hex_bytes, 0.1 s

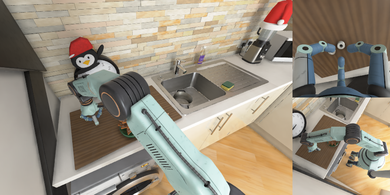R -304 588 438, 0 100 -1, -43 0 -90, 31, tips 0 -24 133, 21 12 132, -20 12 132. Base. Camera 1539, 0 68 74, 100 0 0

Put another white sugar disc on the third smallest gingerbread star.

800800800800800800C64800800800800800800800800800800800800
